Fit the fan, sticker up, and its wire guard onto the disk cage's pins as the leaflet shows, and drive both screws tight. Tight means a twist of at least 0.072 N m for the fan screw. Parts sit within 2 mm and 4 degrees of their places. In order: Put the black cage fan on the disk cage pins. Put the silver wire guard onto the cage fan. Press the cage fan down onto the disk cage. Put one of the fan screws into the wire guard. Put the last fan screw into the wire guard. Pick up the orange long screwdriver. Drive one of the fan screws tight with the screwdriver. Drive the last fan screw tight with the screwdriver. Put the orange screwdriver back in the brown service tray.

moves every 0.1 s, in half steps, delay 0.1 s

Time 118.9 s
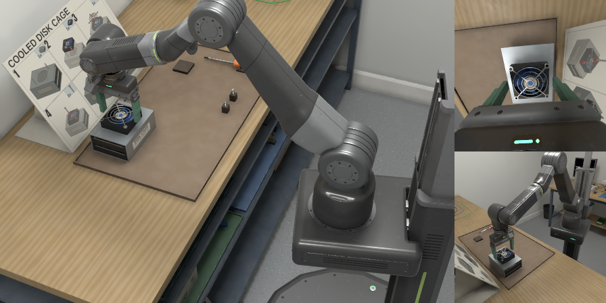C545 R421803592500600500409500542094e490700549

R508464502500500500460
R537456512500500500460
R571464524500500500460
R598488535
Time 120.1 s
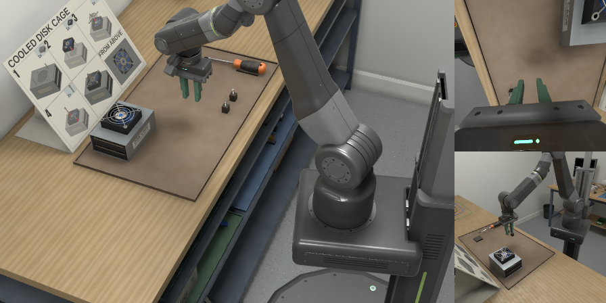C545 R471806610500600500409500542026e515685557

R586520528
R557512517
R530506508
R512502501
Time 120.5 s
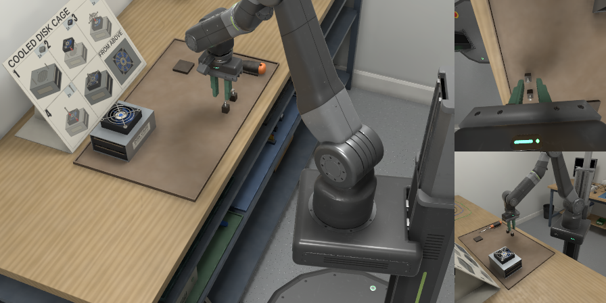C545 R489811617500600500409500542026e522684562

hold
hold
R500506498
R500514500
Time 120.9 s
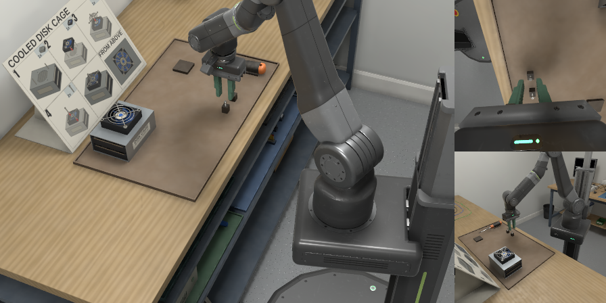C545 R490811617500600500409500542026e522684562

R500522500
R500524498
R500518496
R500508498500500500481
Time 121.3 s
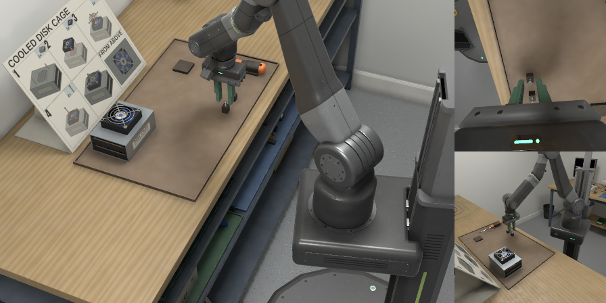C545 R490816617500600500409500542026e519687565

hold
hold
hold
hold
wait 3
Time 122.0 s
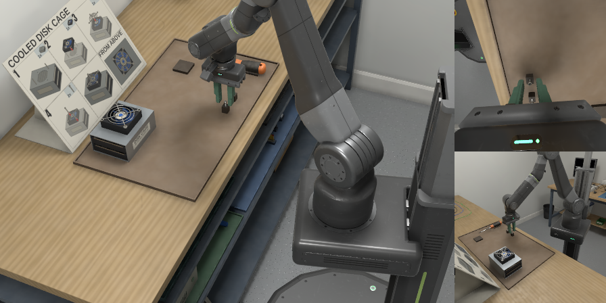C545 R490817617500600500409500542026e519687565

hold
hold
R502498498500500502497
hold
hold
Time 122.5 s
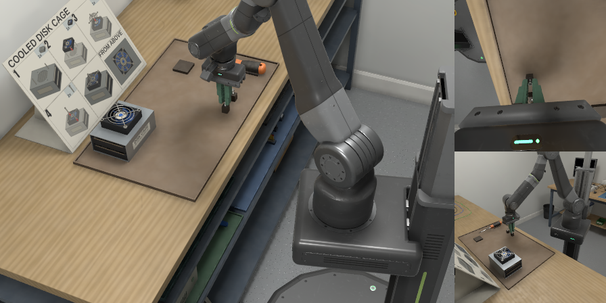C545 R490817617500600500409500542008e519687565

hold
R500482498
R500460496
R494428494
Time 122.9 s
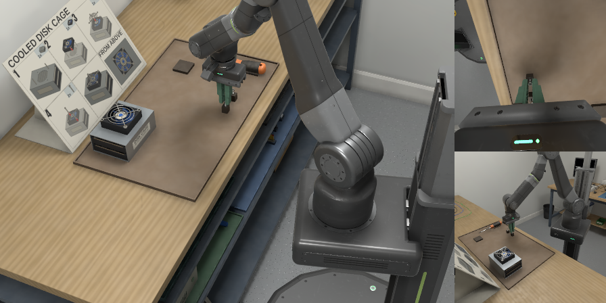C545 R490814617500600500409500542008e521685563

R482408491
R453410480
R422428468
R400456459500500498500
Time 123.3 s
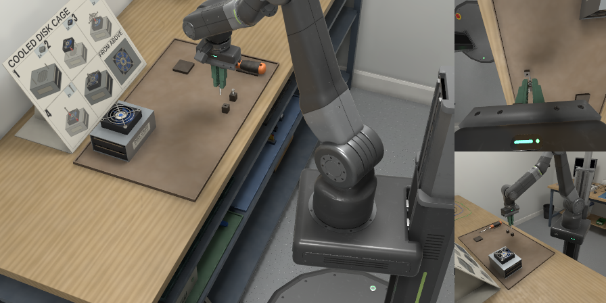C545 R485799615499600500409499542008e525681556

R390478458
R384490456
R384490456
R385492454
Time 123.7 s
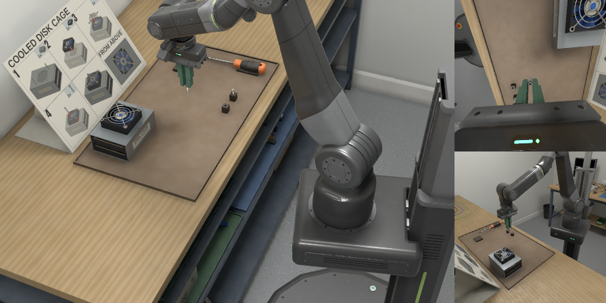C545 R459792606501600500409501542008e513684551

R390492456
R404496461
R424502470
R457510482
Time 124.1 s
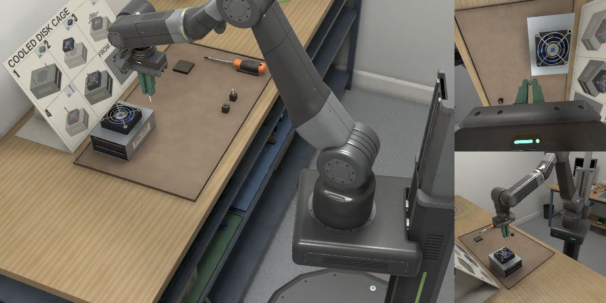C545 R436791597501600500409501542008e502690549

R486512493
R500508498
hold
hold
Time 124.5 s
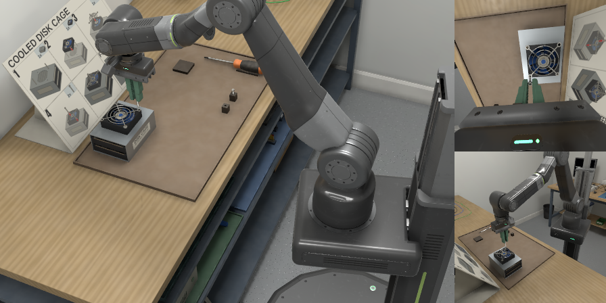C545 R432793596500600500409500542008e500692549

hold
R504500500500500502500
R504504500502500506500
R504506498502500506500
R502508498
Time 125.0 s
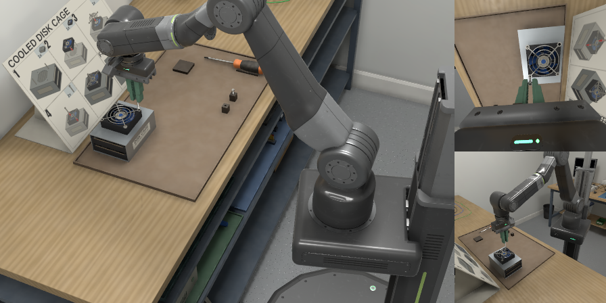C545 R433794596498600501409498542008e501691549

R500510498
R500510500
R502508498
R504508498
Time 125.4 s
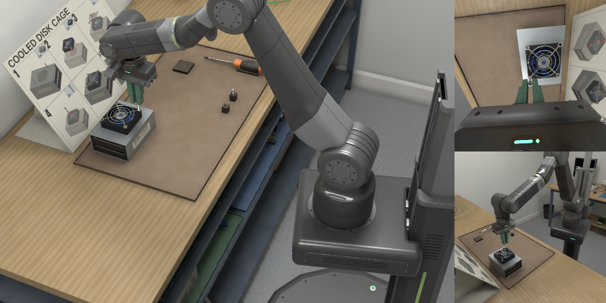C545 R432796596497600501409497542008e500692549

R502510498
R502510500
R502510500
R502508498
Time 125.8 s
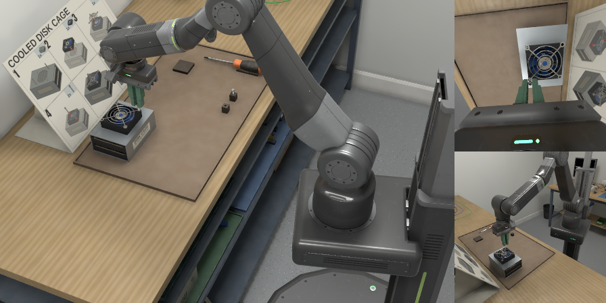C545 R433799596498600501409497542008e499693550

R502508498
R502510498
R502510498
R502510498
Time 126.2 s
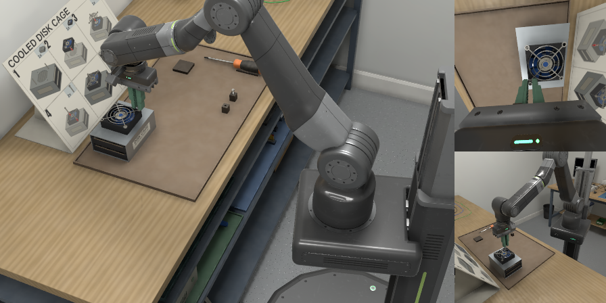C545 R433801596498600501409497542008e498693550

R502506500
R502502500
R502498498
hold
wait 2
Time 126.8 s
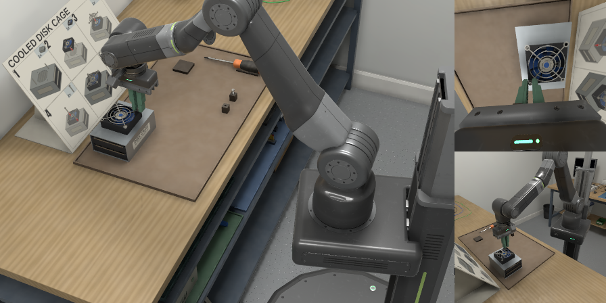C545 R433802596498600501409497542008e498693550

hold
hold
hold
R502498500500500500518
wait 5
R502496498
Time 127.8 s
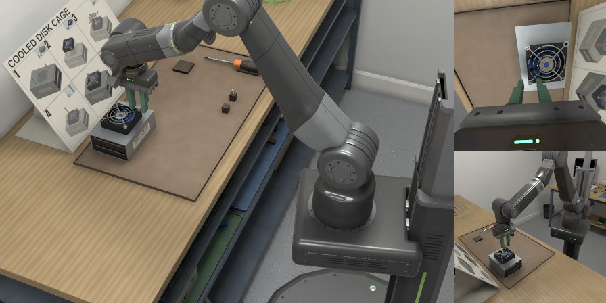C545 R433802596498600501409497542026e498694550

R502482498
R508466502
R533458516
R564464533
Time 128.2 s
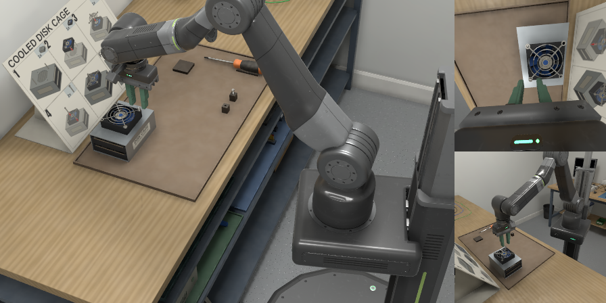C545 R435797598498600501409497542026e502691550

R591490545
R603518553500500498500
R607532554
R607534554500500498500
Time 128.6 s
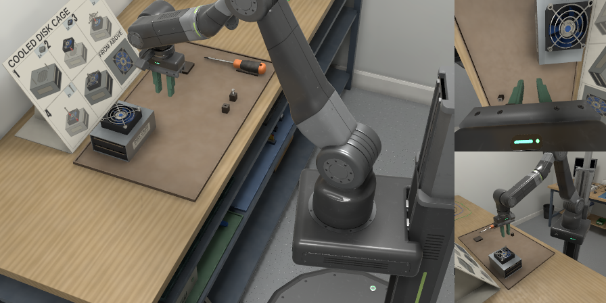C545 R456799608498600500409498542026e511687555

R607532554
R607530556500500498500
R607532556
R605532553
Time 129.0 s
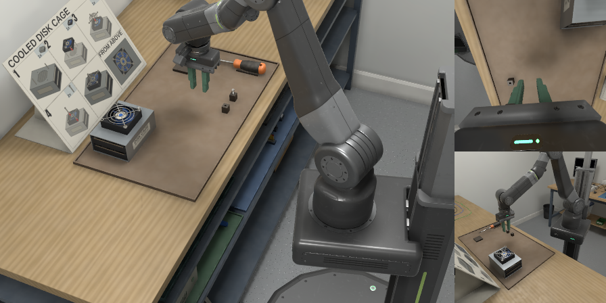C545 R478806621499600500409499542026e518686563

R592528545502500498500
R576520538
R549512523
R527506511500500498500
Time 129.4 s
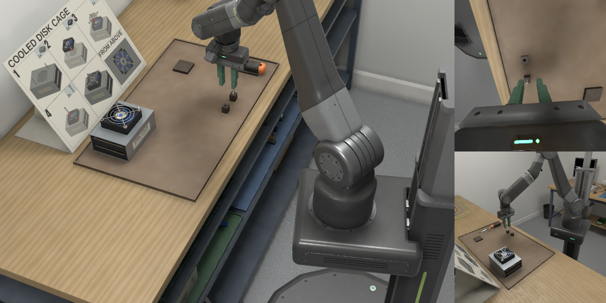C545 R495811629499600500409499542026e523687569

R510502503
hold
hold
hold
R500514498
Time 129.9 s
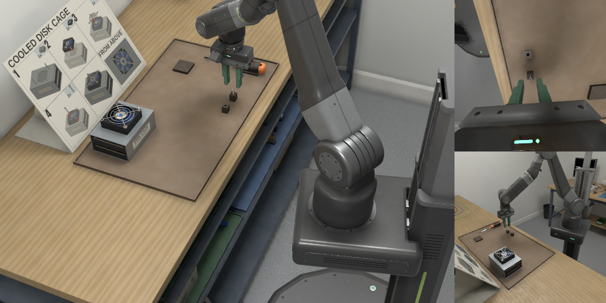C545 R496811630500600500409500542026e523687570

R500528498
R500528498
R500516498502500502480
R502506496
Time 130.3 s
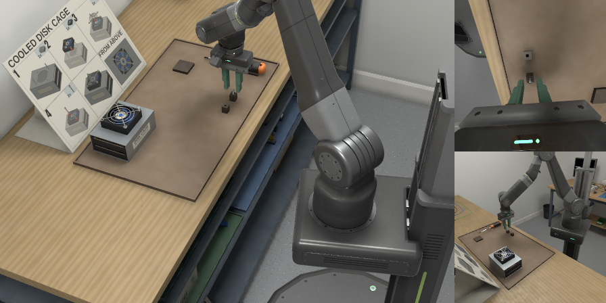C545 R496816630500600500409500542026e521689572

R502500498500500500500
hold
hold
hold
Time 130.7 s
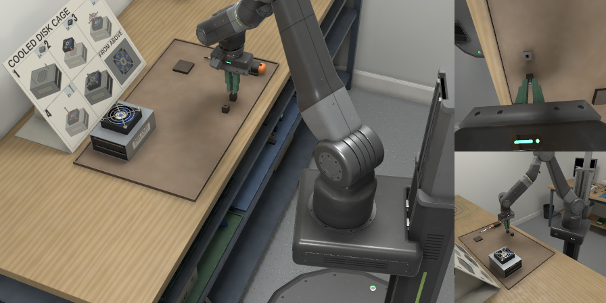C545 R496817630500600500409500542008e521690572

R502498498500500500497
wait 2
R500482498
R500460496
R496428494
R485406491
